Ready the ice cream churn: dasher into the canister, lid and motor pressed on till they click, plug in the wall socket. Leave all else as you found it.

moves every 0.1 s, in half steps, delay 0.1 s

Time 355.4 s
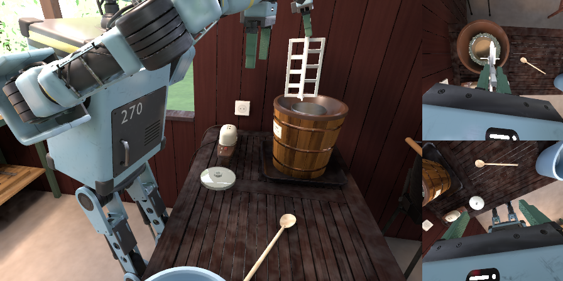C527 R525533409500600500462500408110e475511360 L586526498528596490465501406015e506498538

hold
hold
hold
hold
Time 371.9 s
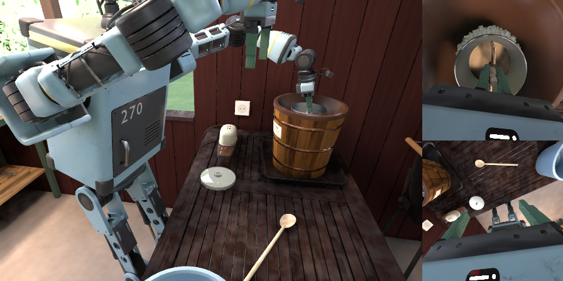C527 R525533409500600500462500408110e475511360 L602602504523597492466501406015e522526537

hold
hold
hold
hold
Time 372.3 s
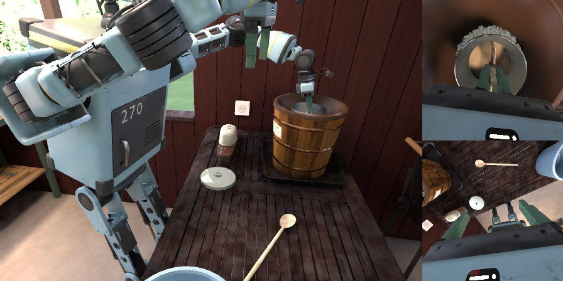C527 R525533409500600500462500408110e475511360 L602602504523597492466501406015e522526537

hold
hold
hold
hold
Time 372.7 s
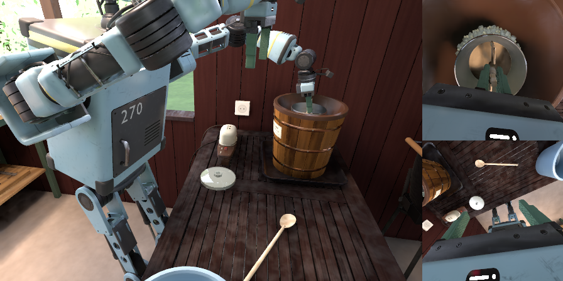C527 R525533409500600500462500408110e475511360 L602602504523597492466501406015e522526537

hold
hold
hold
hold
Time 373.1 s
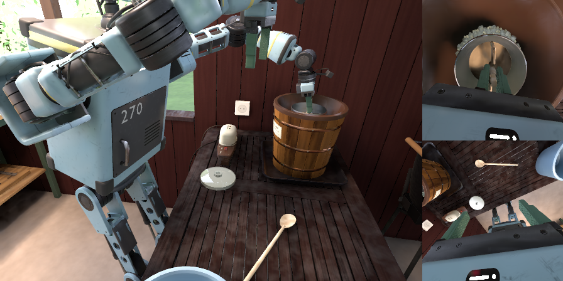C527 R525533409500600500462500408110e475511360 L602602504523597492466501406015e522526537

hold
hold
hold
hold
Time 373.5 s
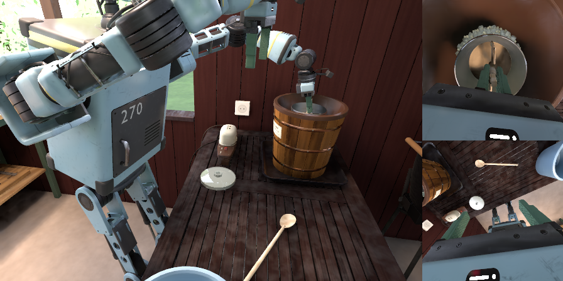C527 R525533409500600500462500408110e475511360 L602602504523597492466501406015e522526537

hold
hold
hold
hold
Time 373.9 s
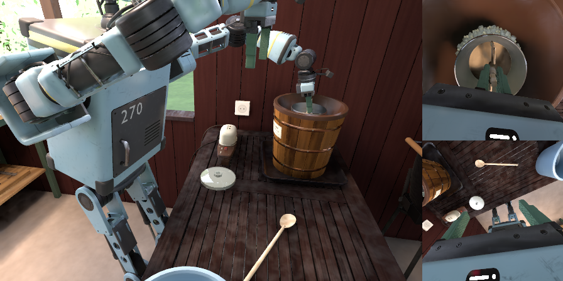C527 R525533409500600500462500408110e475511360 L602602504523597492466501406015e522526537

hold
hold
hold
hold
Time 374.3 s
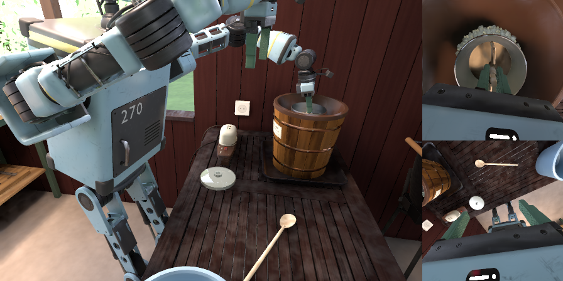C527 R525533409500600500462500408110e475511360 L602602504523597492466501406015e522526537

hold
hold
hold
hold
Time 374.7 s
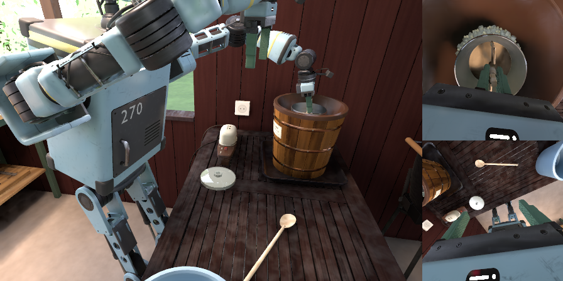C527 R525533409500600500462500408110e475511360 L602602504523597492466501406015e522526537

hold
hold
hold
hold
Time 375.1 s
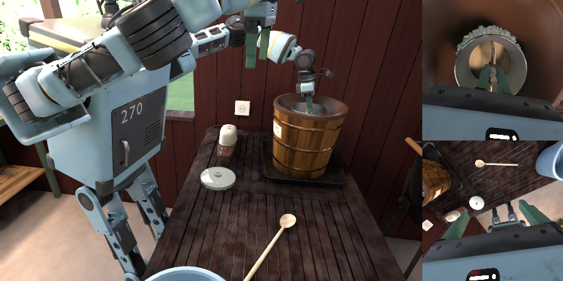C527 R525533409500600500462500408110e475511360 L602602504523597492466501406015e522526537

hold
hold
hold
hold
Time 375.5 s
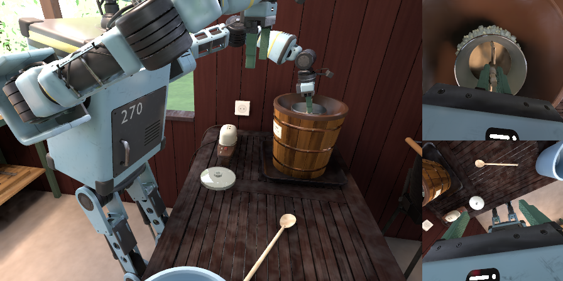C527 R525533409500600500462500408110e475511360 L602602504523597492466501406015e522526537

hold
hold
hold
hold
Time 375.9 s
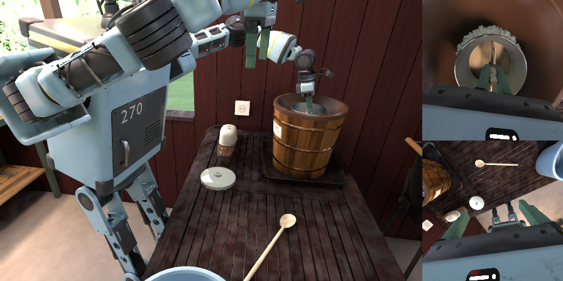C527 R525533409500600500462500408110e475511360 L602602504523597492466501406015e522526537

hold
hold
hold
hold
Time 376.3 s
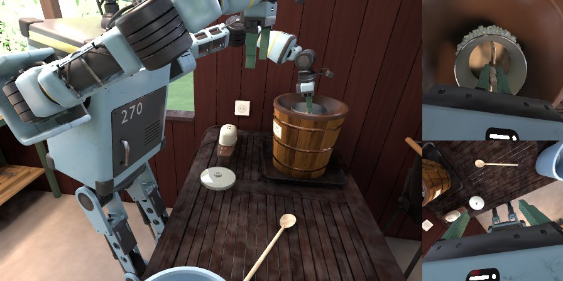C527 R525533409500600500462500408110e475511360 L602602504523597492466501406015e522526537

hold
hold
hold
hold
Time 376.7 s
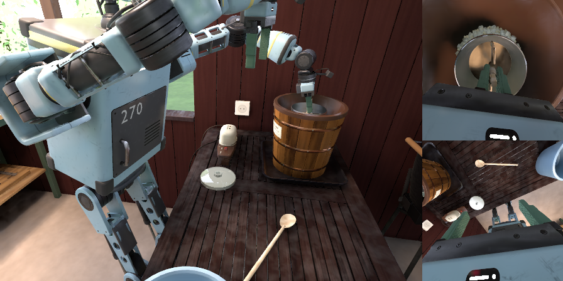C527 R525533409500600500462500408110e475511360 L602602504523597492466501406015e522526537

hold
hold
hold
hold
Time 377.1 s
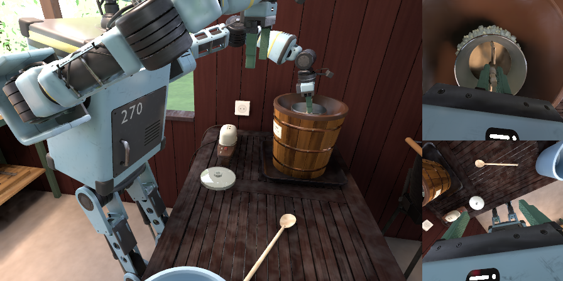C527 R525533409500600500462500408110e475511360 L602602504523597492466501406015e522526537

hold
hold
hold
hold
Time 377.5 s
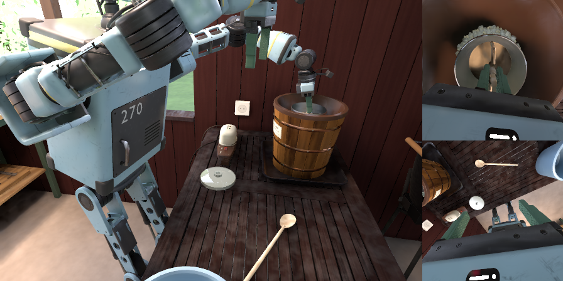C527 R525533409500600500462500408110e475511360 L602602504523597492466501406015e522526537

hold
hold
hold
hold
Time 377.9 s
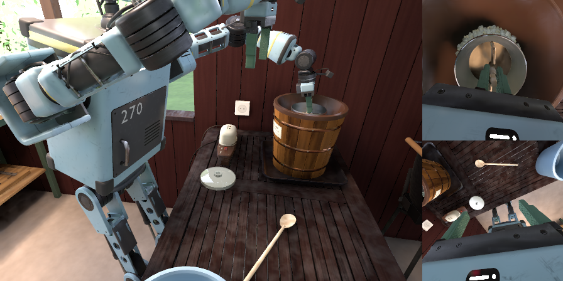C527 R525533409500600500462500408110e475511360 L602602504523597492466501406015e522526537

hold
hold
hold
hold
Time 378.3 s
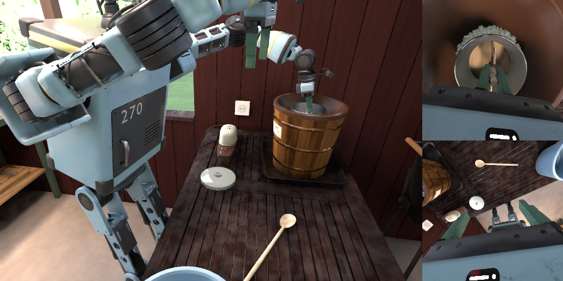C527 R525533409500600500462500408110e475511360 L602602504523597492466501406015e522526537

hold
hold
hold
hold
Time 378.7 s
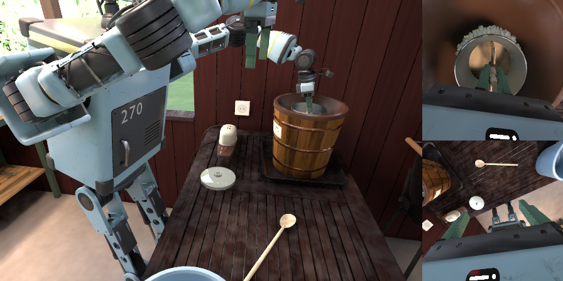C527 R525533409500600500462500408110e475511360 L602602504523597492466501406015e522526537

L499506502
L499510502
L499512502
L500512500500500500515
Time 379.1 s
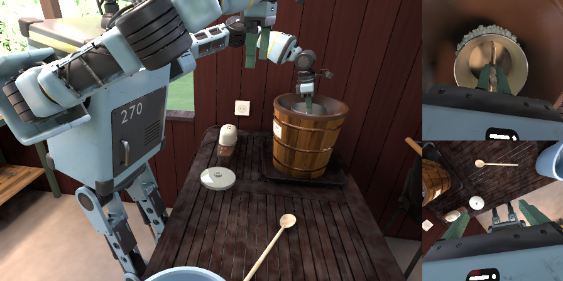C527 R525533409500600500462500408110e475511360 L602603504523597492466501406015e522526537

hold
L500502500
hold
hold
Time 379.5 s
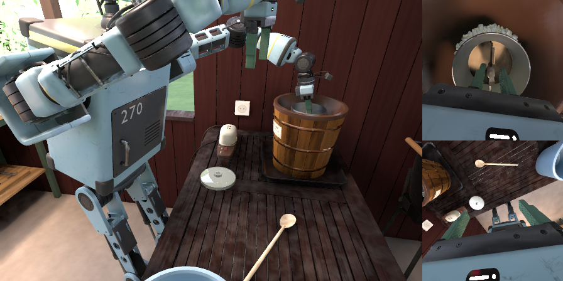C527 R525533409500600500462500408110e475511360 L602605504523597492466501406030e522527537

hold
hold
L500478500500500500504
L500452500500500500511
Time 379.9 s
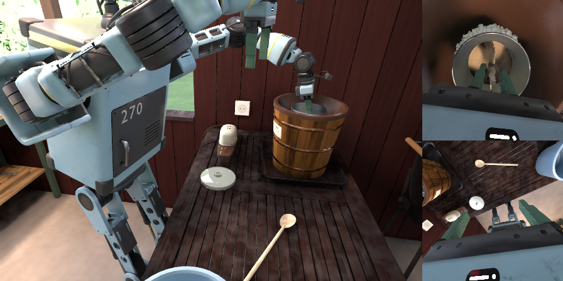C527 R525533409500600500462500408110e475511360 L602605504523597492466501406030e522527537

L494428501
L483418501500500500503
L454432506
L421458511
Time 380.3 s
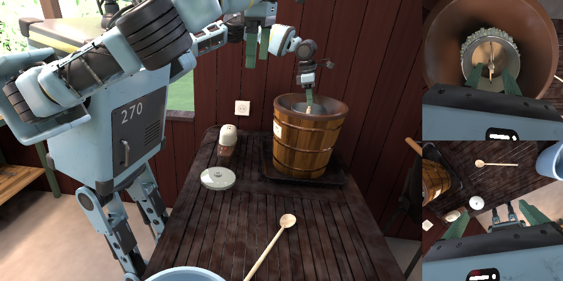C527 R525533409500600500462500408110e475511360 L600591504524597492466501406044e519521540

L402482516
L398498515502500501500
L394506513
L394506513
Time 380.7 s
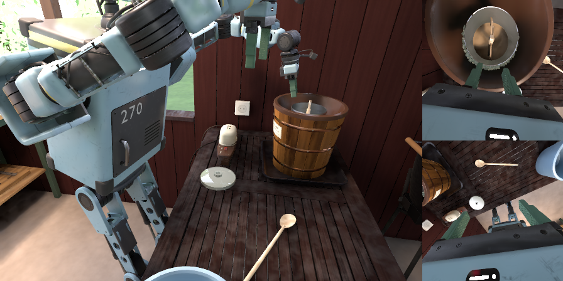C527 R525533409500600500462500408110e475511360 L581585507524597492466501406044e506520555

L394512513
L397520512
L403536511
L409552508e448660521
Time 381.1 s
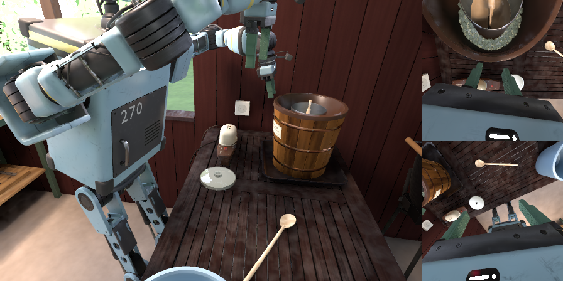C527 R525533409500600500462500408110e475511360 L556588510524597492465501406044e490549572

L422570507e446634506
L432582506502498501500e441606500
L439588499e443578497
L443590492501500503500e446560496
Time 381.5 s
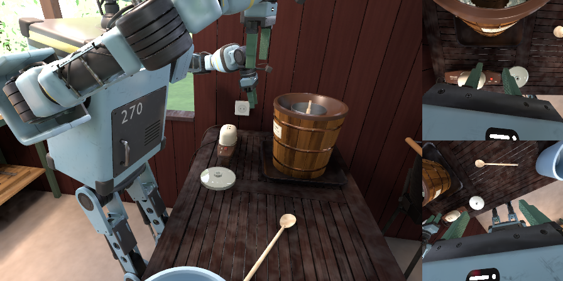C527 R525533409500600500462500408110e475511360 L541601511524597492465501406044e481569572

L445590482501502506500
L447586468503502507503
L448578455504502509500
L449572446505504510500e527512487
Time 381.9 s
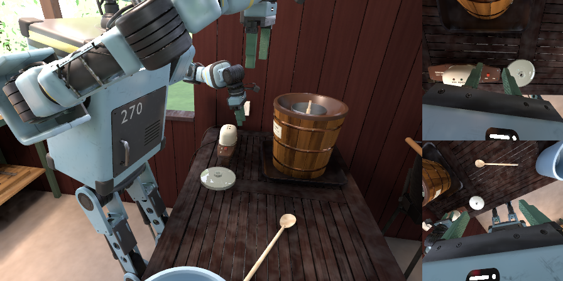C527 R525533409500600500462500408110e475511360 L529621507521598493465501406046e472579572

L452566438505504510500e532544468
L453560432504504512500e526572452
L451560428503504514500e519586441
L452558427503506514503e512586434
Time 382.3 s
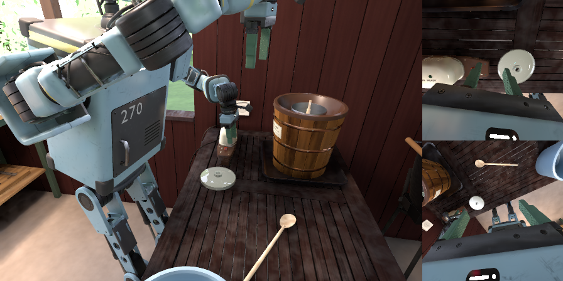C527 R525533409500600500462500408110e475511360 L518635494513599496462501407047e478587565

L454558430503506514500
L458550435504504512500
L465540451504502509500
L475528465501502506500
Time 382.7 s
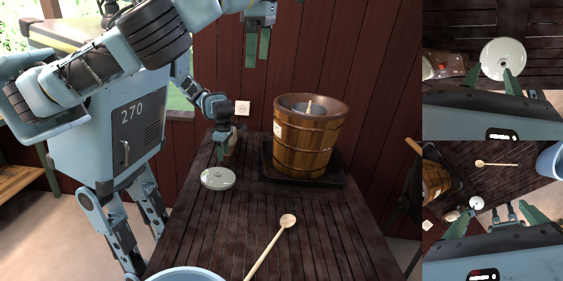C527 R525533409500600500462500408110e475511360 L507648477502600499459500409050e479607548

L487516482501502503500
hold
L500500500
hold
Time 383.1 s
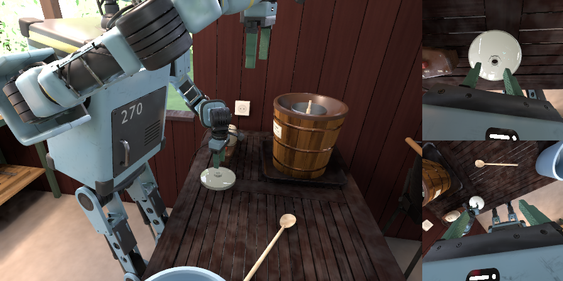C527 R525533409500600500462500408110e475511360 L505651474500600500458500409050e479609546

hold
hold
hold
hold
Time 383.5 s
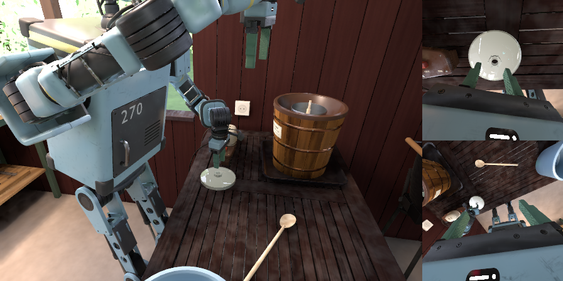C527 R525533409500600500462500408110e475511360 L505651474500600500458500409050e479609546

hold
hold
hold
hold
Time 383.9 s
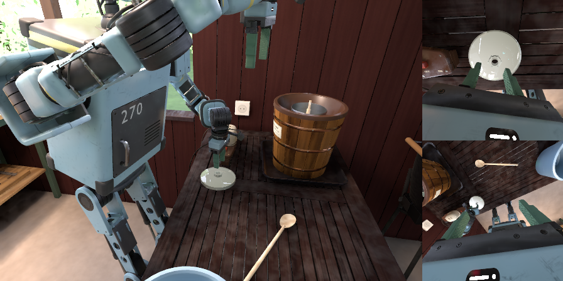C527 R525533409500600500462500408110e475511360 L505651474500600500458500409050e479609546

hold
L498518496
L494536494
L494542494
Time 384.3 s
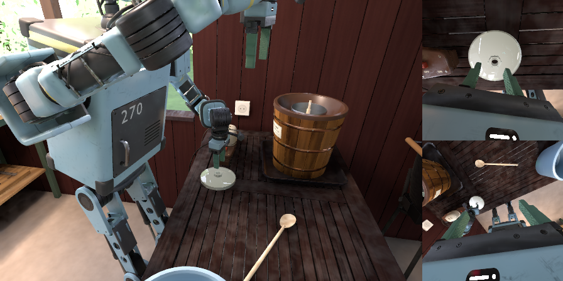C527 R525533409500600500462500408110e475511360 L505654473500600500458500409050e478610545

L497536493
L499530497
L500526500
L500524500
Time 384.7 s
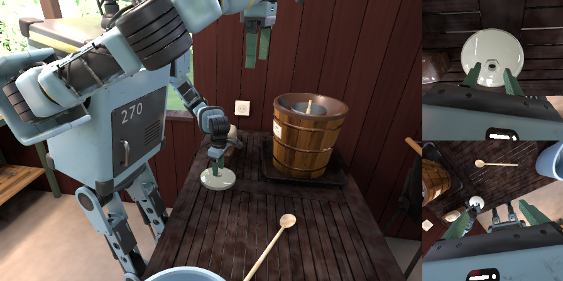C527 R525533409500600500462500408110e475511360 L504661473500600500458500409050e476611545

L498520499
L500512500
L500504500
hold
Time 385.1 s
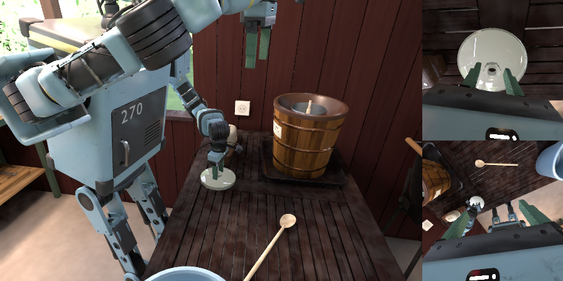C527 R525533409500600500462500408110e475511360 L504665473500600500458500409050e475611544

L500502500500500500460
L500502500500500500460
L502502501502500501460
L502502501502500501467
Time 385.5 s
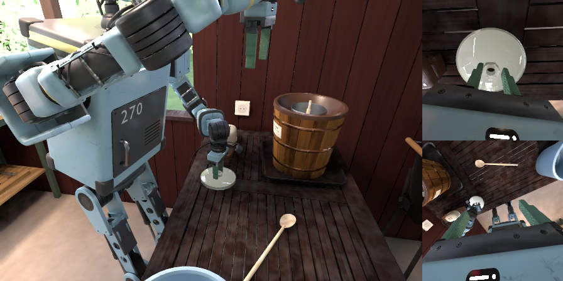C527 R525533409500600500462500408110e475511360 L504665472500600500458500409033e475611545

hold
hold
hold
hold
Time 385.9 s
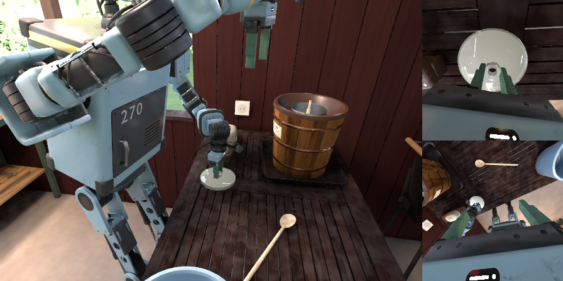C527 R525533409500600500462500408110e475511360 L504665472500600500457500409032e475611544

hold
hold
hold
hold
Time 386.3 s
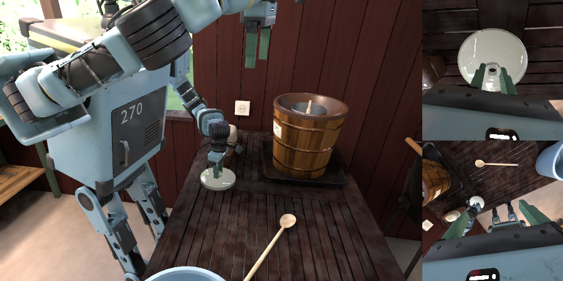C527 R525533409500600500462500408110e475511360 L504665472500600500457500409032e475611545

hold
hold
hold
hold
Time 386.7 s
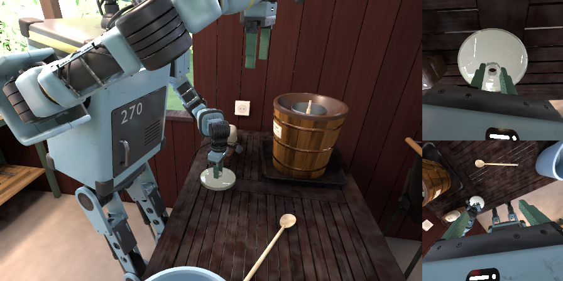C527 R525533409500600500462500408110e475511360 L504665472500600500457500409032e475611544

hold
hold
hold
hold
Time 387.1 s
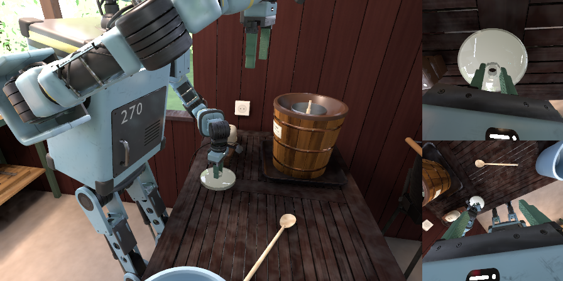C527 R525533409500600500462500408110e475511360 L504665472500600500457500409032e475611544

L500498500
L500480500
L500456500
L504430500
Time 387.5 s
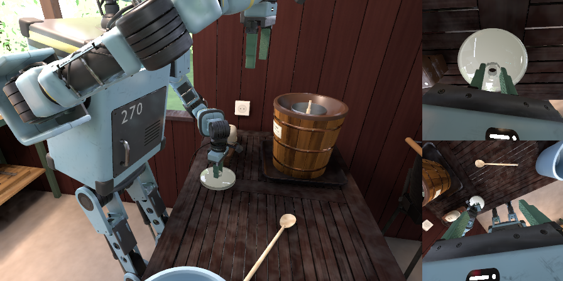C527 R525533409500600500462500408110e475511360 L504663473500600500458500409032e476611544

L511410502e539478506
L520402506500498500500e567454514
L530402509e584434521
L537406512499498502500e583424522
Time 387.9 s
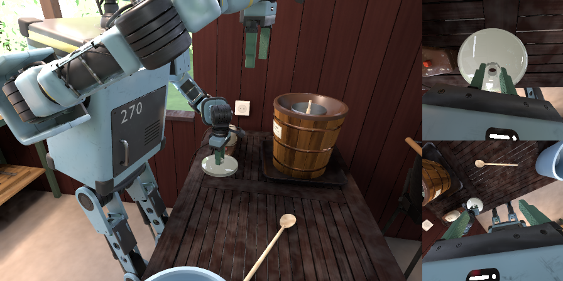C527 R525533409500600500462500408110e475511360 L507642473501600500458500409032e489602547

L545406515500496500500e577414521
L549406517500496500500e567408522
L549406517499496502500e556408519
L549408517499496502500e546410517
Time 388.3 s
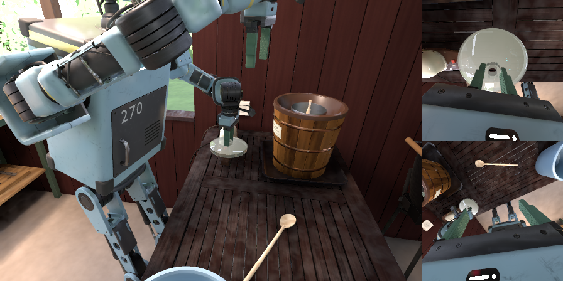C527 R525533409500600500462500408110e475511360 L515624476501600500460500408032e501587550

L550408515e536412514
L547408516500496500500e527416510
L547408516500496500500e522424507
L552410519500496500500e518436502
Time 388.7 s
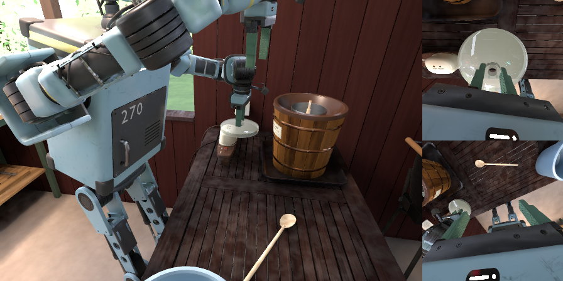C527 R525533409500600500462500408110e475511360 L526604480500600500463500407032e510568553

L558416521e515444498
L567422522500498500500e513446499
L575434524498498499500e510452495
L586450529e513466491
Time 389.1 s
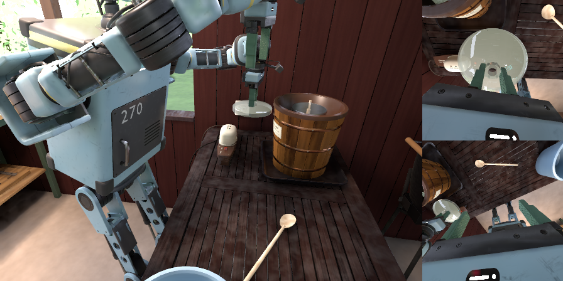C527 R525533409500600500462500408110e475511360 L539586484499600500465500406032e513555553

L591464532500498500500e514472485
L595482533e517484480
L598490532e518482479
L599502535e522486474
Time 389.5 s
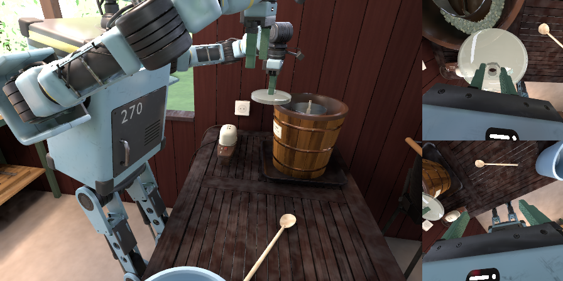C527 R525533409500600500462500408110e475511360 L561577492499600499466499406032e517548549

L602500534e527488465
L600500533
L598506532
L595502530
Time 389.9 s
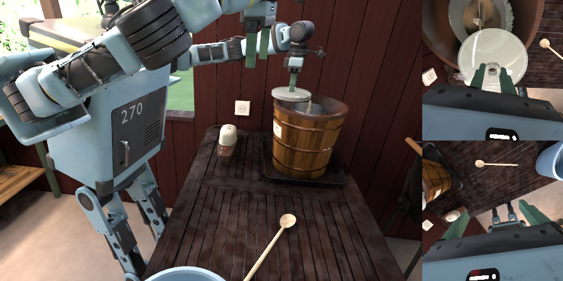C527 R525533409500600500462500408110e475511360 L583577499499600499466499406032e524546540

L587506527
L565518520501500498500
L542530513
L520540506
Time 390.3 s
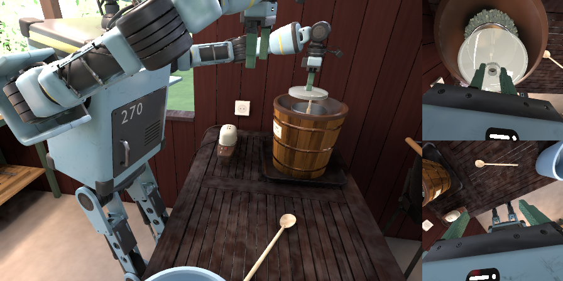C527 R525533409500600500462500408110e475511360 L599579504499600499466499406032e529544529

L506542502
L500532500
L500520500
hold
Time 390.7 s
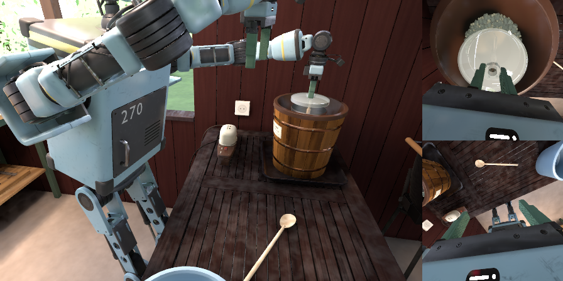C527 R525533409500600500462500408110e475511360 L601586505500600500466500406032e529547529

hold
hold
hold
hold
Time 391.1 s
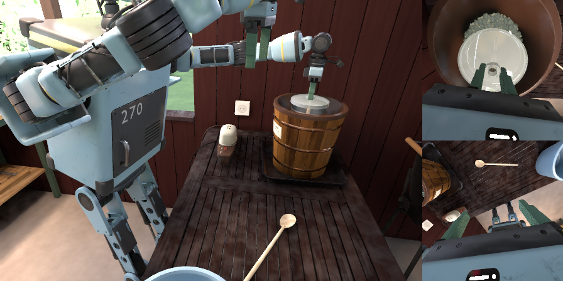C527 R525533409500600500462500408110e475511360 L601587505500600500466500406032e529547529

hold
hold
hold
hold
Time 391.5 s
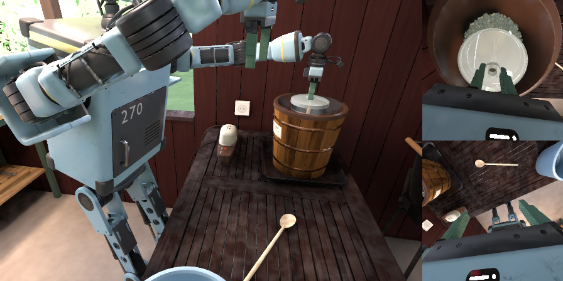C527 R525533409500600500462500408110e475511360 L601588505500600500466500406032e529548529

L500502500
hold
L500500500
hold
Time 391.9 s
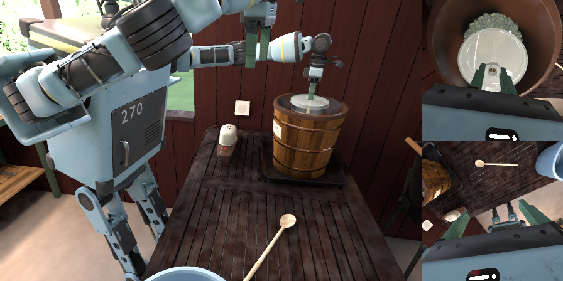C527 R525533409500600500462500408110e475511360 L601588505500600500466500406032e529548529

hold
hold
hold
hold
